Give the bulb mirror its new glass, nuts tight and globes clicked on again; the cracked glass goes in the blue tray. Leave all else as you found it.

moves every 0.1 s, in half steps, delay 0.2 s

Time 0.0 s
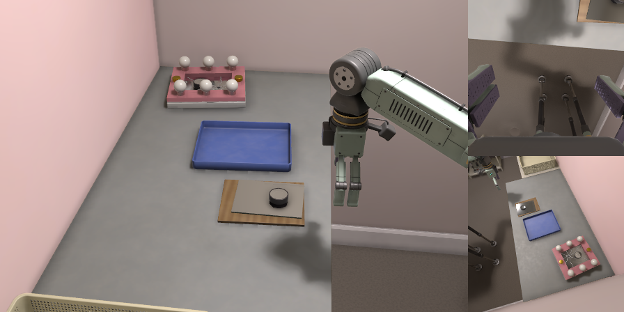C535 R555671467500600500505500600120e624634415

hold
R500494500
R500480500e500482500
R500464500e500464500
R500454500e500454500
R500456500e500456500
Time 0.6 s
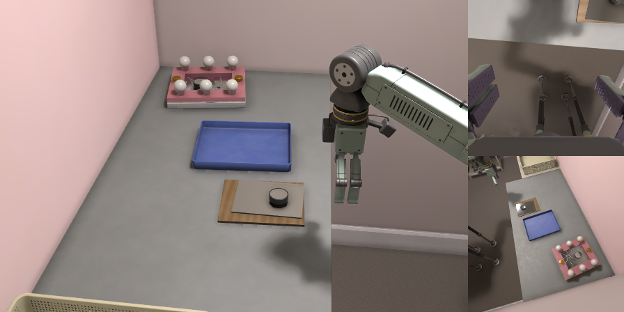C535 R555666467500600500505500600120e624630415

R500462500e501458498
R502480501e501474498
R500496500
hold
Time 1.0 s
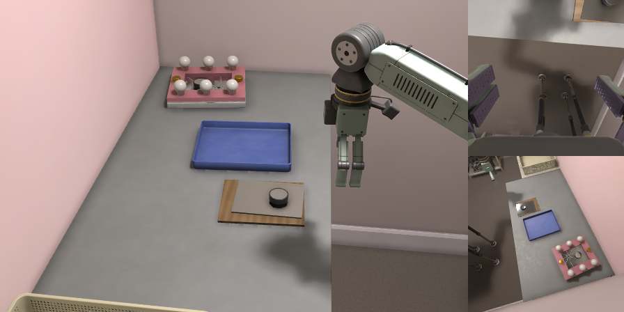C535 R555659467500600500505500600120e624623415

hold
hold
hold
B501499500
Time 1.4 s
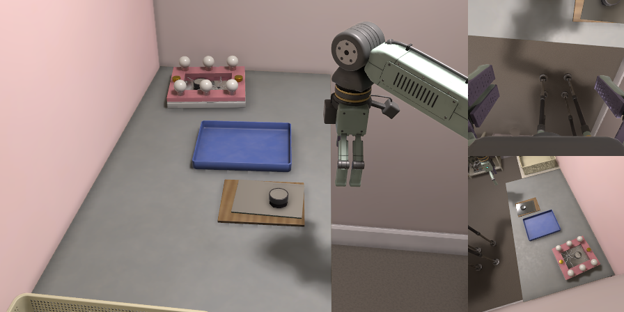C535 R555659467500600500505500600120e624622415

B504495499
B508490499
B512485498
B515481498
B518477497
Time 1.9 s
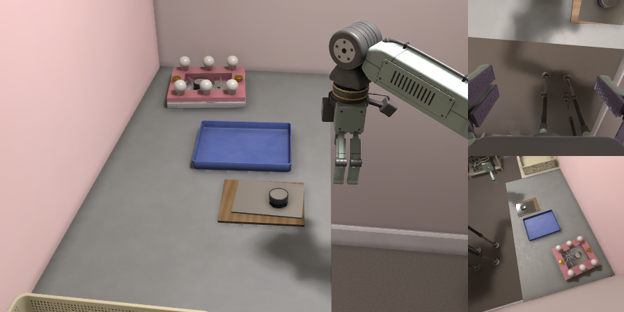C535 R553659470500600500505500600120e621622419

B522473497
B525469496
R499500502 B528465496
B530463495
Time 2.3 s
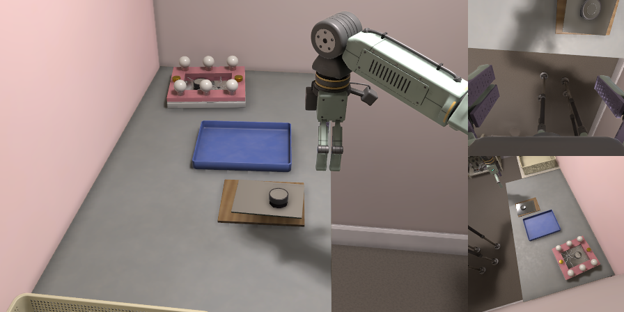C535 R545659483500600500506500600120e612622432

B532460495
B533458495
B533458495
B535457495
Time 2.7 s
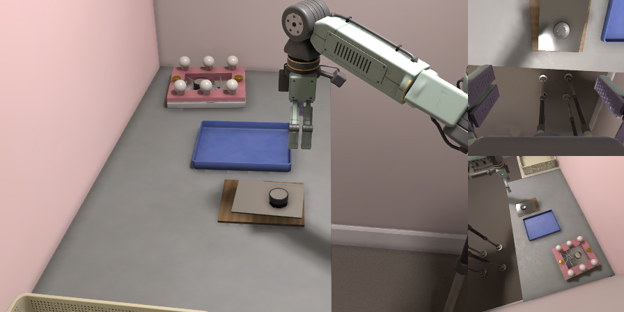C535 R534659500500600500508500600120e602622447

B535457495
B534457495
B533458494
B533459495
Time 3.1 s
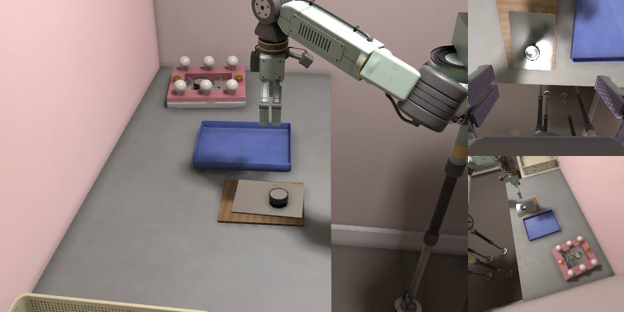C535 R518659525500600500509500600120e584622473

B531461495
B529464496
B526467496
B524470496
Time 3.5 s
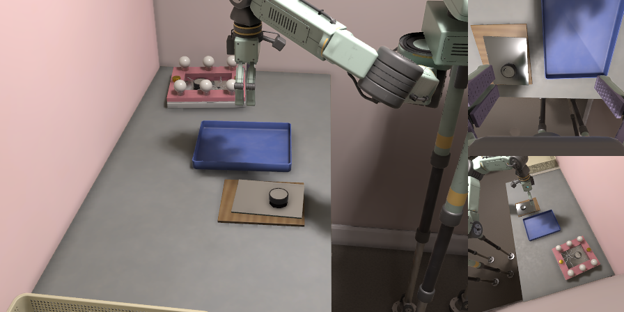C535 R506659547500600500511500599120e571622493

B521474496
B518478497
B514483498
B510487499
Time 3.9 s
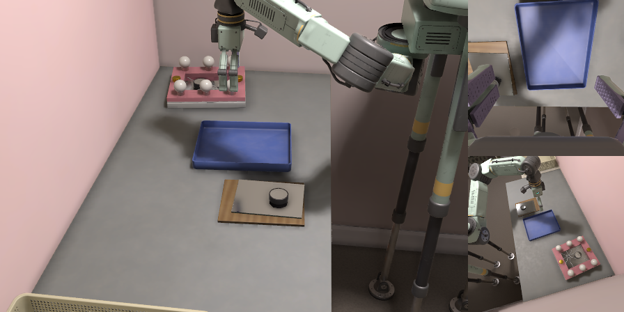C535 R497659562500600500512500599120e563622507

B506491499
hold
hold
hold
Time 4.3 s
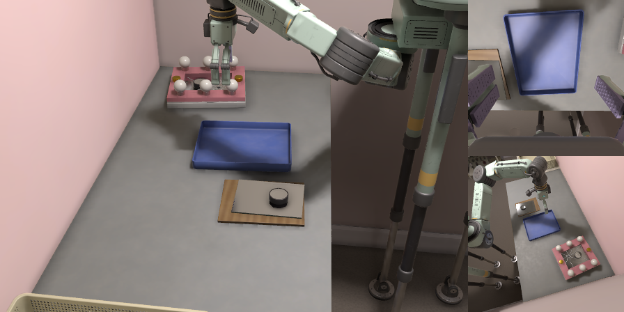C535 R494659568500600500512500599120e560622511

hold
hold
hold
hold
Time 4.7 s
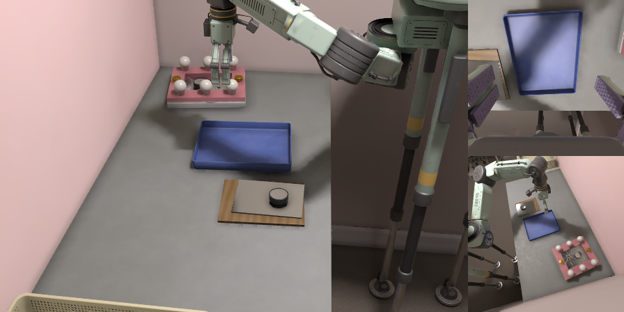C535 R494659568500600500512500599120e560622511

E506502
E526509
E557519
E591530
E618540
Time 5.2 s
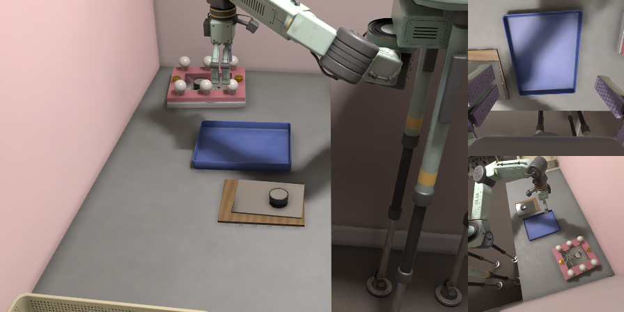C535 R494659568500600500512500599120e560622511

E636546
E641548
E632544
E610537
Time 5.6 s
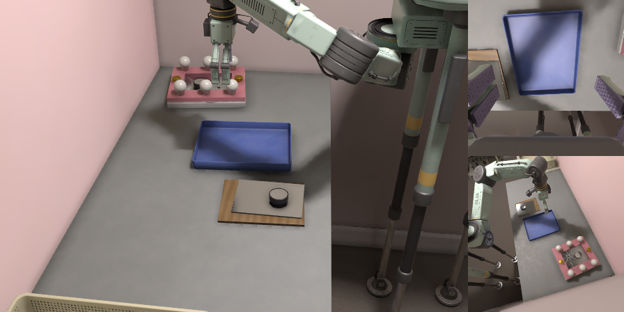C535 R494659568500600500512500599120e560622511

E577526
hold
hold
hold
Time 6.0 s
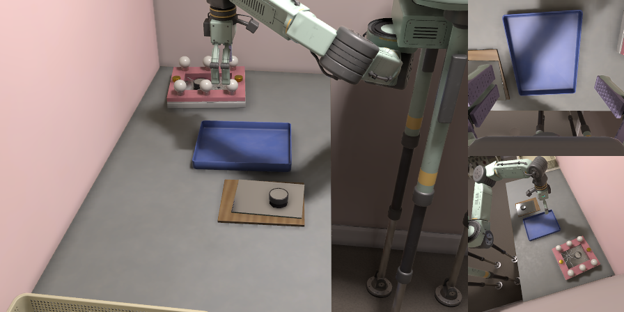C535 R494659568500600500512500599120e560622511

hold
hold
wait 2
R501498518500498500460
R501496540500498500460
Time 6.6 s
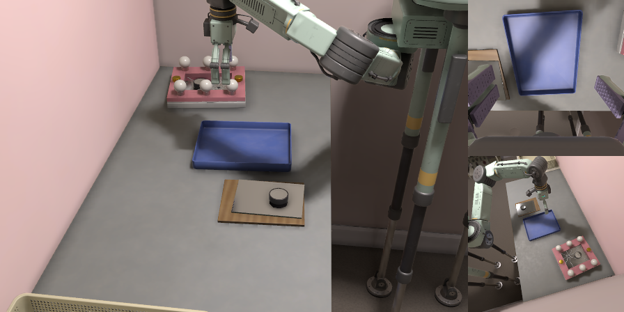C535 R494659568500600500512500599120e560622511

R501504566500496500460
R501516584500494500460
R502526596500494500460e443510538
R504532605500494500460e436514543
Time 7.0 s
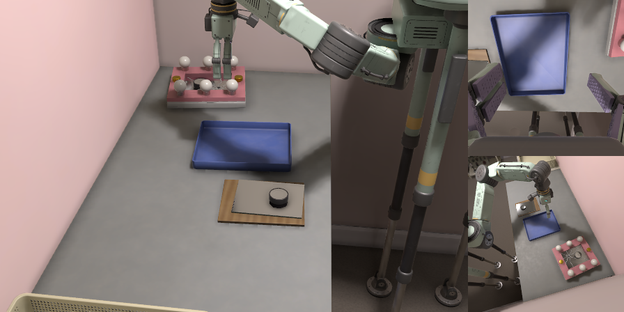C535 R494660581500600500509500600098e553620517

R503536607502496500464e442506549
R504536605502496500500e438516553
R502538602502494500500e431530559
R502542604500494500500
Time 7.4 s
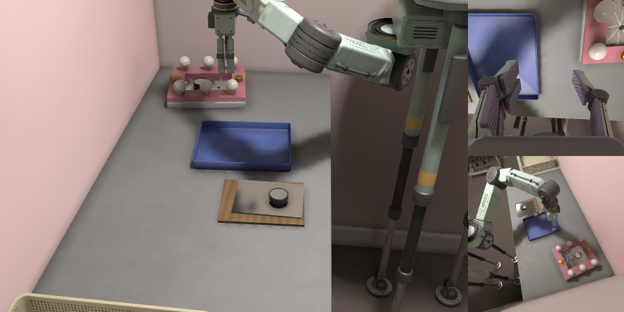C535 R495667604500600500506500600061e540623527

R502540594500494502500
R503538583502494502500
R501536558
R499530536502498500500
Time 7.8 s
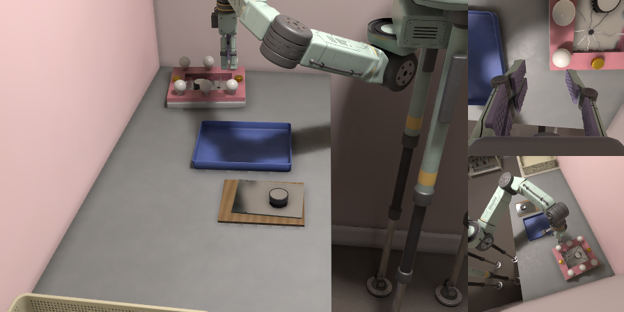C535 R496676625500600499501501600052e528627541

R499516518
Re502494502
R500500500
hold
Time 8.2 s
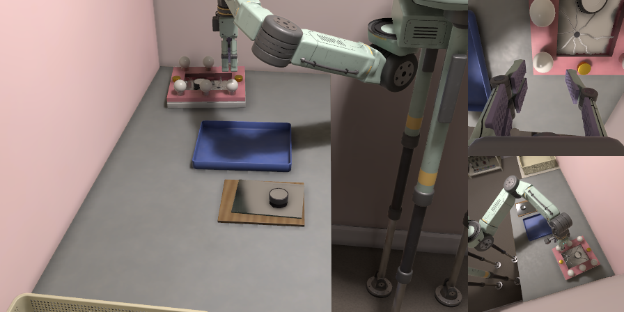C535 R496680630500600500500500600052e525628545

R500502498
R505504492
R509510489
R507526493
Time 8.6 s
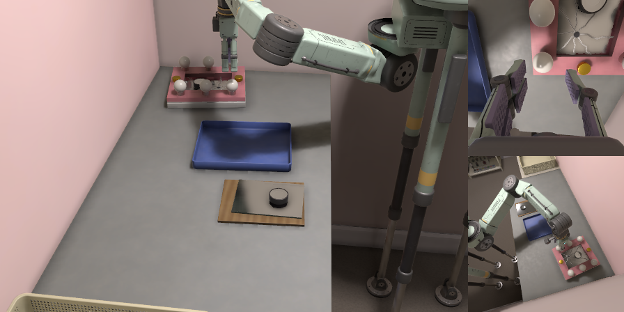C535 R496681629500600500500500600052e526628544

R502542498
R500550500
R500550500
R500550500e494518498
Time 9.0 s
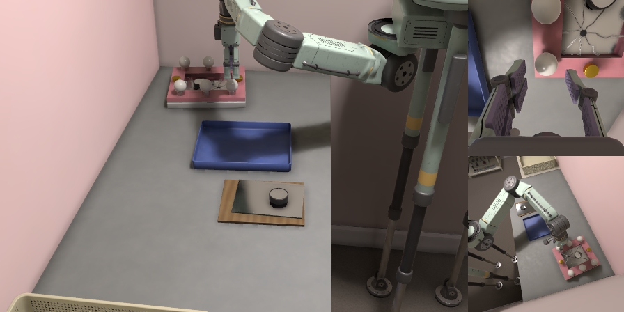C535 R497688628500600500500500600052e525632542

R500548500e496514498
R502534500
R500520500
hold
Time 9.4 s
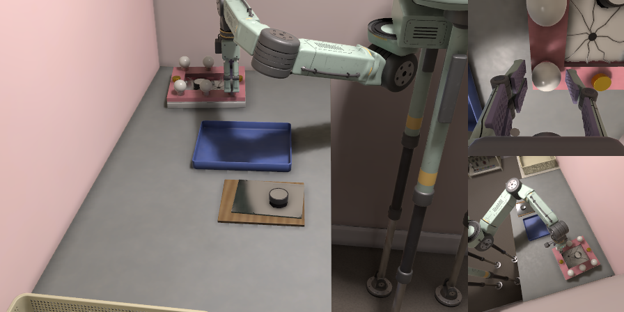C535 R497698628500600500500500600052e524635542

R500502500
R500500500500500500476
hold
hold
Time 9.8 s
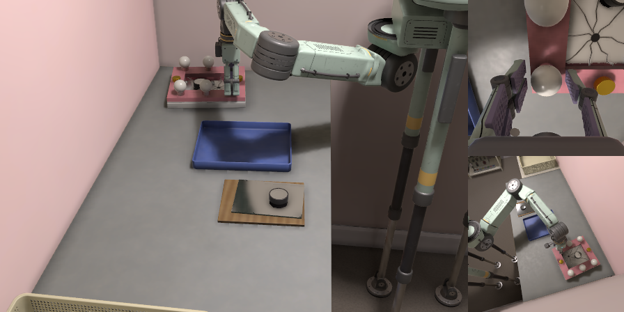C535 R497699628500600500500500600052e524636542

hold
hold
hold
hold
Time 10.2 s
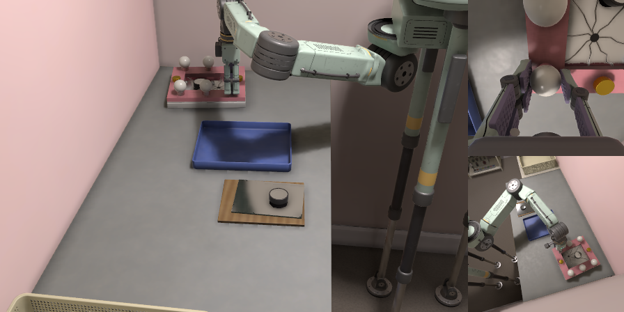C535 R497699628500600500500500600037e524636542

hold
R500498498500500500490
R500494498
R500490498
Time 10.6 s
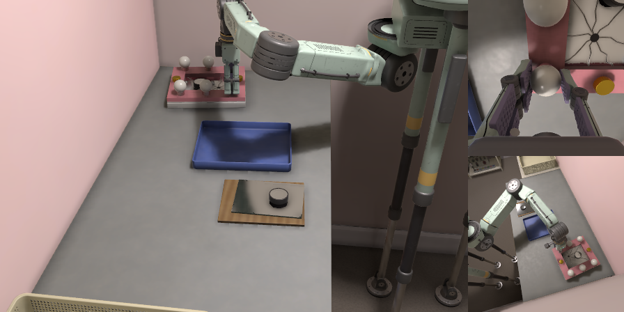C535 R497699628500600500500500600036e524636542

R500484498
R500478498
R500484500
hold
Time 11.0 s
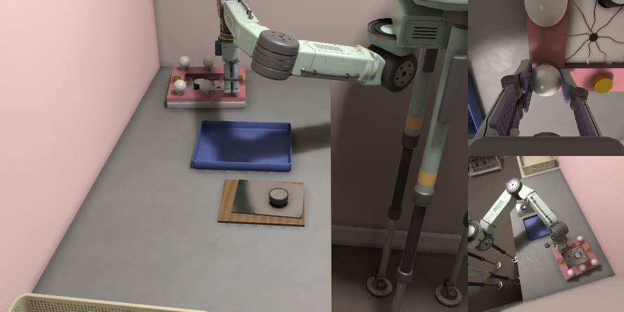C535 R497697628500600501500499600036e524635542

R500500500
hold
R502498500
R508488501
R522480500
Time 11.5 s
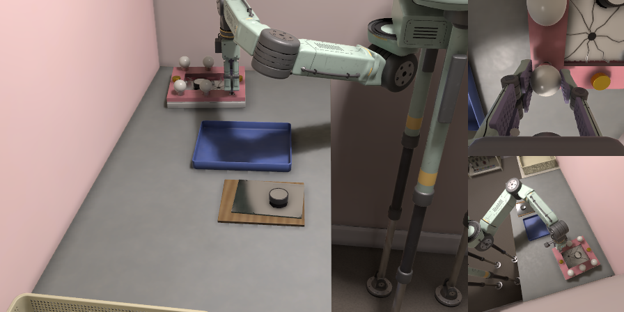C535 R497696628500600500500500600036e524635542

R548488496
R573504496e516488481
R587522495e514492481
R587536495e509498485
